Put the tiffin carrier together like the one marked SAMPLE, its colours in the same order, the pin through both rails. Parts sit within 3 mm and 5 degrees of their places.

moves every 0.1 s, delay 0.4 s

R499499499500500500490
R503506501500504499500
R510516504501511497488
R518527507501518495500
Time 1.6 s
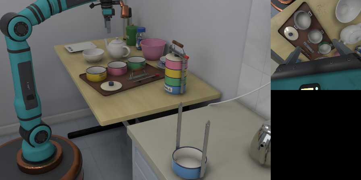C527 R458623690500600500480500598110

R523535510501522493488
R525539510500524492500
R526540511500525492489
R526540510499526492500
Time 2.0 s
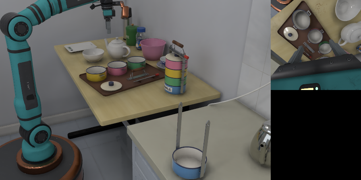C527 R459626691501600500486500599088

R526540510499526492488
R526540510498525492500
R525540510498525492488
R525540509497525492500
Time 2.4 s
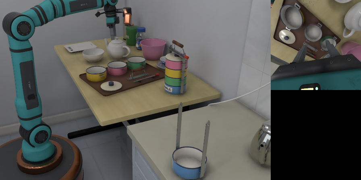C527 R468639695510600499514500599065

R526540509496526492489
R526539509496526492500
R525539509496525493494
R522536508496523494500
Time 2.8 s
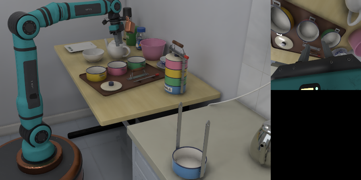C527 R475650697516599493537500593041

R518530506496519495500
R512520504497513497500
hold
R502503500500503499500
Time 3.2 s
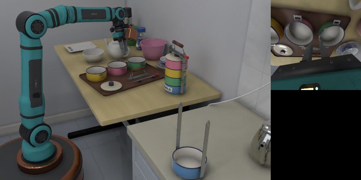C527 R483663701520597484561500579024

hold
hold
hold
R500499499
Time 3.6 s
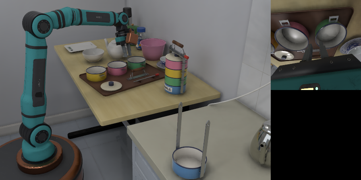C527 R487669702521595479571500570024

hold
hold
R499498498
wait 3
R500500498500500500494
R502510497
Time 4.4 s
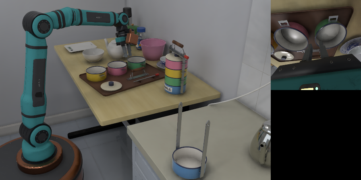C527 R487670702521595479572500570024

R504521494
R506531492
R507535491
R507532491
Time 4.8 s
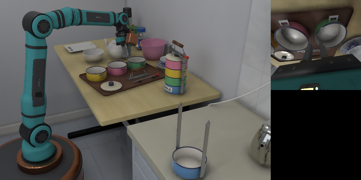C527 R487670702521595479572500570018

R505525493500500500497
R503515495
hold
hold
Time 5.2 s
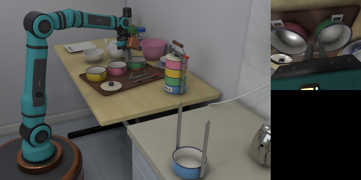C527 R489679700521595479572500570018

hold
R499499499500500500485
hold
hold
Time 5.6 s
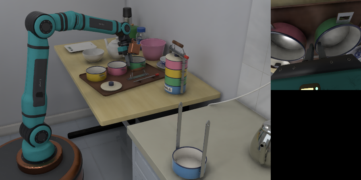C527 R490684699521595479572500570015

hold
hold
hold
R499483498
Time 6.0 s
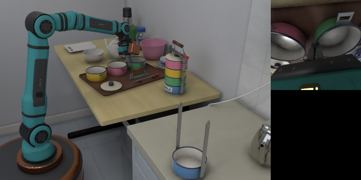C527 R490684699521595479572500570004

R500467496
R501450484
R502443469
R503449451500501499500
R504459437
R504468429
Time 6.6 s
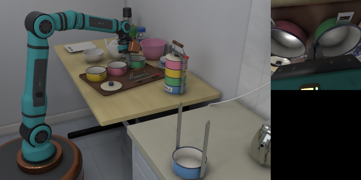C527 R491680698520595478572501570004

R505473425
R505474424
R505474423
R505475422500501500500
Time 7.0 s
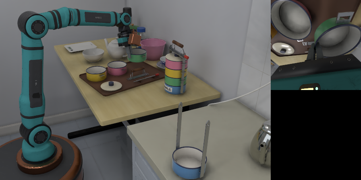C527 R492665684520595478572500569004

R505475422
R505474423
R505475423
R505474423499501499500
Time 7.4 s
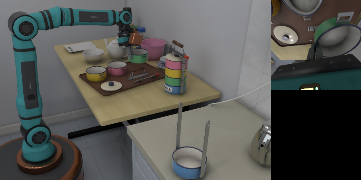C527 R493658662520596479572500569004

R505475423
R505474423
R505475424
R505475423
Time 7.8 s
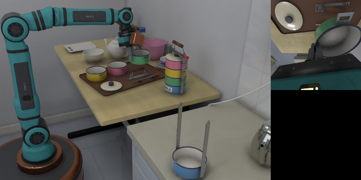C527 R495651639520596479573500568004

R505475423500501499500
R505474423
R505475424
R505475428
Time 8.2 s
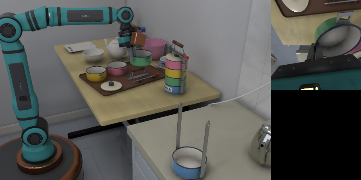C527 R497643616520596478573500568004

R504478433499501500500
R503482446
R502486460
R501491476
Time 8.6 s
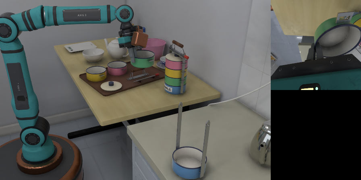C527 R499635590520596479574499567004

hold
hold
hold
hold
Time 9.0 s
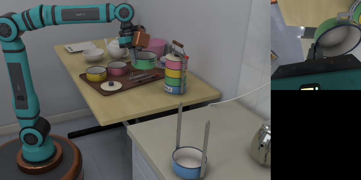C527 R500631576520596478574500567004

hold
hold
hold
R498499502
R498498502500500499500
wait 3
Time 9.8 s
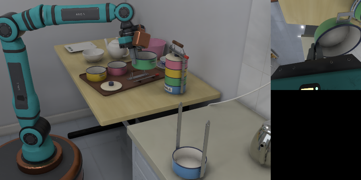C527 R500631574520596478574500567004

R499499500
hold
B500498500
B502491500
B504480500
B507468500
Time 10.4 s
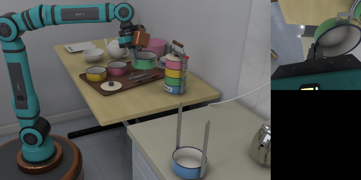C527 R500631575520595478574500567004

B508457500
B510448500
B511441500
B513435500
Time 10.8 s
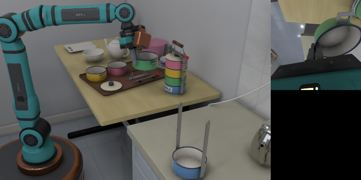C527 R501631571520595477574500567004

B514431500
B514428501
B514427501
B514429500
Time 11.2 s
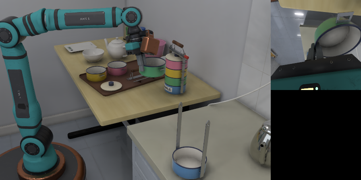C527 R510631551520595478574500567004

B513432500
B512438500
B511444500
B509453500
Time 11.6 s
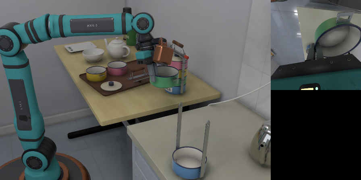C527 R521631524520595478574500567004

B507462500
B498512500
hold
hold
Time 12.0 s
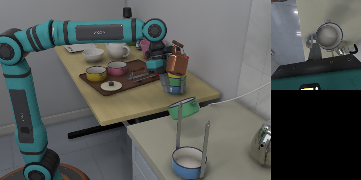C527 R530630501520595478574500567000

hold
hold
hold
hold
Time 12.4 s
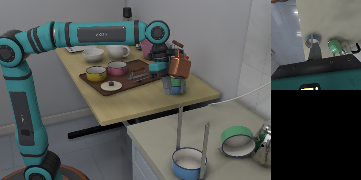C527 R529630504521595477574500567000

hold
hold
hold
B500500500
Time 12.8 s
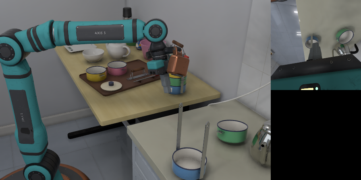C527 R530631502520595478574500567000

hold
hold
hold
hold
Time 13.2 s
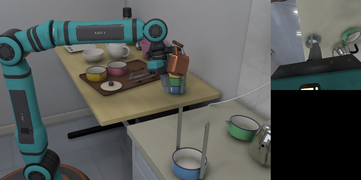C527 R530631502520595478574500567000

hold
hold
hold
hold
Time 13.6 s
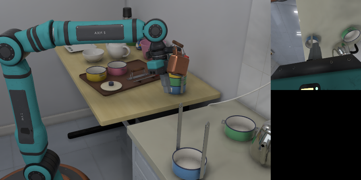C527 R530631502520595478574500567000

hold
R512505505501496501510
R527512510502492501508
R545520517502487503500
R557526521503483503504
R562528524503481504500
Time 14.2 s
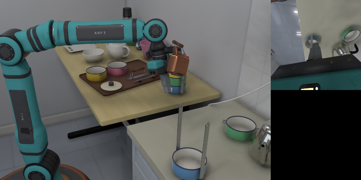C527 R530631502520595478574500567000

R565529525503480504503
R566529525503480504500
R566530525503480504504
R566530524503481504500
